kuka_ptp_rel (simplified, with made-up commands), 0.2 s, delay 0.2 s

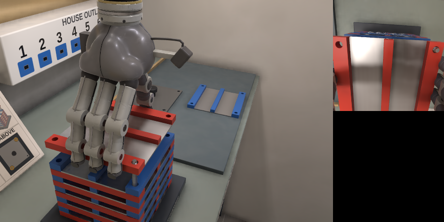R joints 19 36 60 99 -53 76 -75, 546 238 189, -1 3 -100, -25 97 3, 152, tips 0 -94 175, 30 85 178, 0 85 177, -30 84 178. Torso joints 764. Base. Camera 270 530 462, 47 -72 -51, -82 -57 4

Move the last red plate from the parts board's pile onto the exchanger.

PTP_REL {A1 -0.37, A2 0.73, A3 -0.67, A4 0.73, A5 -0.32, A6 -1.54, A7 1.09}
GRIP(140.2)
SET_thumb({thumb_x 0.0, thumb_y -5.8, thumb_z -0.2})
SET_index({index_x 0.0, index_y 2.6, index_z -0.2})
SET_middle({middle_x 0.0, middle_y 1.7, middle_z -0.3})
SET_ring({ring_x 0.0, ring_y 3.1, ring_z -0.6})
